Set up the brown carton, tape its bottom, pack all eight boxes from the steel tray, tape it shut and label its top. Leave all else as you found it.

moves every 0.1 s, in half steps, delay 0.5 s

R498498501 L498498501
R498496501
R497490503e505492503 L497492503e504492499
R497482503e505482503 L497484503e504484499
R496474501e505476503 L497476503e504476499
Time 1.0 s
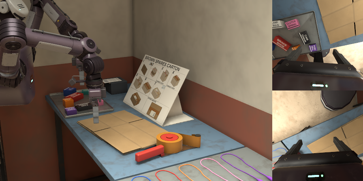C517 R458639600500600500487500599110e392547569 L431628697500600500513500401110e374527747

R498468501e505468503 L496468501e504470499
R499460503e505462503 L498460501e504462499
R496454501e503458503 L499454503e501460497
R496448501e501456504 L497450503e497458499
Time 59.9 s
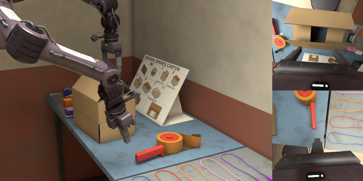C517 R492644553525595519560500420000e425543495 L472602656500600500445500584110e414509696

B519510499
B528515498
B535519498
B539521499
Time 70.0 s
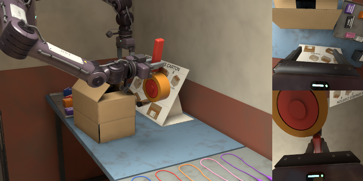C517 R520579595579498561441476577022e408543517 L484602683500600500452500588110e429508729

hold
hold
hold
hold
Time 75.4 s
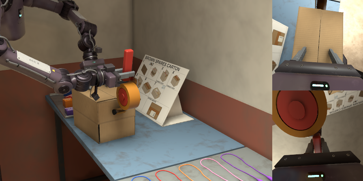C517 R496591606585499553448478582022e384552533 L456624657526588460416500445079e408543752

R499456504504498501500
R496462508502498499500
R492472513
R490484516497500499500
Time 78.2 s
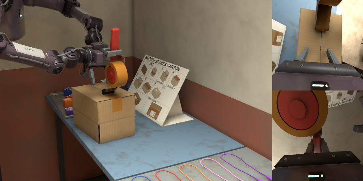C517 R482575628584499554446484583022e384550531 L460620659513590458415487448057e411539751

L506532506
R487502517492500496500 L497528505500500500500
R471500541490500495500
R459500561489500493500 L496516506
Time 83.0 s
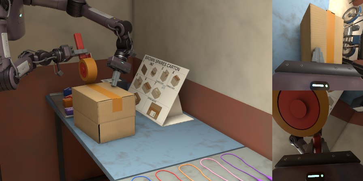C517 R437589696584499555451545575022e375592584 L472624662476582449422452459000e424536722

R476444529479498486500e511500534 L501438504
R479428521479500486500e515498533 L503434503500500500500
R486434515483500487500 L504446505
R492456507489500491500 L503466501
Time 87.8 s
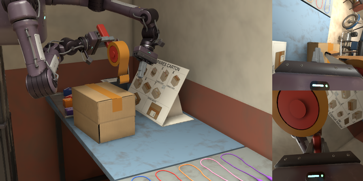C517 R475571667581500558461574555022e419589555 L506609643477583449424452456000e454528705

hold
hold
hold
hold
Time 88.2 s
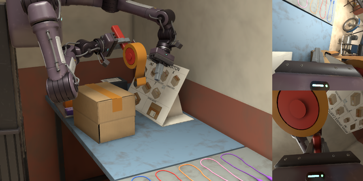C517 R492571656580500560460574554022e437589543 L524609633478583449425452455000e470528695

hold
hold
hold
hold
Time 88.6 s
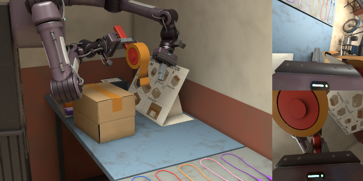C517 R493570655580499560460574554022e440589542 L525608632478583448425452454000e472528694

hold
R497500497497500497500
R509518482486498494500
R522538464469496489500
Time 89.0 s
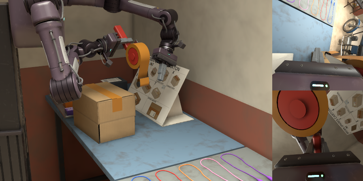C517 R494571655580500560460574554022e440589542 L526609632478583448425452454000e472528693

R530558444451490484500
R533574431434484483500
R534582422423478483500
R531584421419474482500
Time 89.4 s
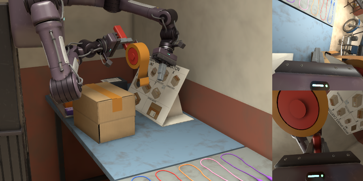C517 R494571655580500560460575554022e440589541 L525608632478583448425452454000e472528693

R528586418417468484500
R528584416418462486500
R529580413421458489500
R526580412424456493500e530428469
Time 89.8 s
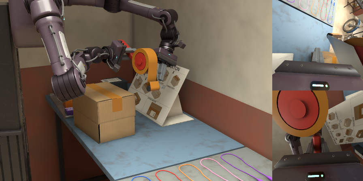C517 R500584644576514564465591521022e446580525 L525609632478583448425452454000e472528693

R525578408425452497500
R525576406427448500500
R523576407430446505500
R521576407434444511500
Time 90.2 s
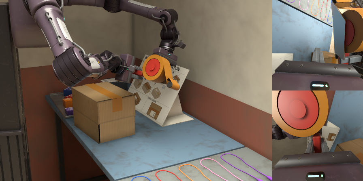C517 R507603626563546563480588456022e453560505 L525608632478583448425452454000e472528693

R518576410440444517500
R516578417444448522500
R510588434451454524500
R506592452459462524500
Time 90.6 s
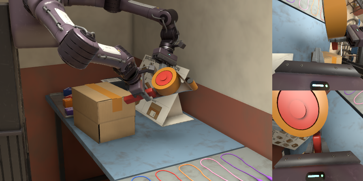C517 R513622605542577547507549413022e460547502 L525608632478583449425452454000e472528693

R500584475475476514500
R496570495
R494562500499498498500
R494554502501500497500
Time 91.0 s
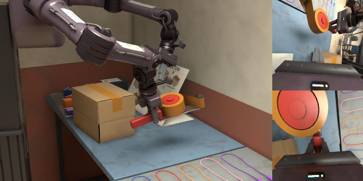C517 R518640585514597518543510410022e471548512 L526608632478583449425452454000e472528693

R497540503
R499526503
R499520503
R497518503
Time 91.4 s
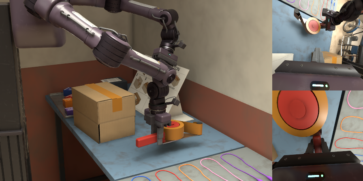C517 R520659578499600498559499419022e479554527 L526609632478583448425452454000e472528694

R497510503
R496500501502500499500
R496498499
hold
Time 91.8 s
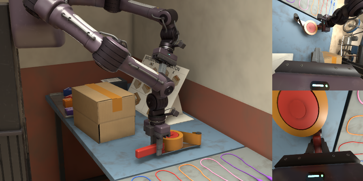C517 R519669577499600498559499419022e479558531 L525608632478583448425452454000e472528693

R498500501500500500528 L492500502500500500540
L475504508497498499540
R498500501500500500500 L452510515492498496540
L428516525489496493540
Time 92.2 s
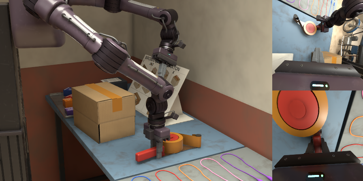C517 R519672578500600499559499419022e478560532 L525608632478583448425452454000e472528693

R496494501 L412518532484494490540
R496466501 L401516538481492485532
R496436501 L396512544477490482500e383528607
R496416499 L396506550475490481500e367508597
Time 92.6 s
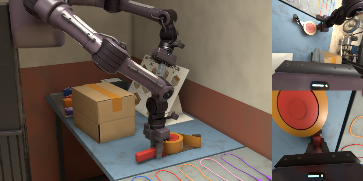C517 R519672578500600500559500419022e478560532 L524609632479583448425452454000e471529697

R494408500503504503500 L401500557474488479500e356498582
R481416514516524516500 L407494565474488477500e349484565
R463434529529546531500 L414488572475488474500e353466547
R448460542534560542500 L420486578474486472500e365448531
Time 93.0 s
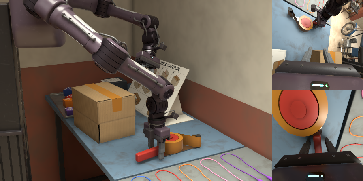C517 R519670578500600500559500419050e478559531 L506613639488578438423453456047e453538721

R438480549534566548500e482518489 L423484581476486470500
R434490550532566555500 L426484584476486466500
R439490551530564560500 L426490584478486465500
R442490550527560565500 L422508579482486464500
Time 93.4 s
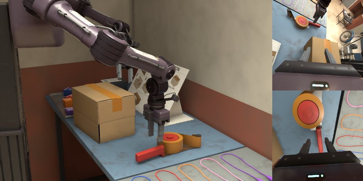C517 R517651580496600505552507415050e478552523 L484614652506565424420458457050e420537740

R446486549524556568500 L419530570485488461500
R446482549521550573500e489532518 L421556548490490463500
R448478548520544576500e493528523 L422578525495494470500
R452476547517536574500e496524528 L427588502500498479500
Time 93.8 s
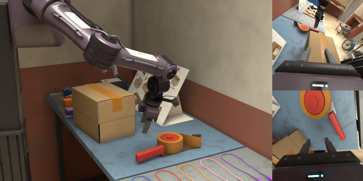C517 R505645590473589537500539408050e473555519 L467610670528547416416469455050e392523745

R451478545514528571500e501520529 L437586487501498485500
R459482536511518555500e500520525 L453568484501500489500
R469486527507510536500e496518520 L469544487
R481490512504504518500 L485520492501500497500
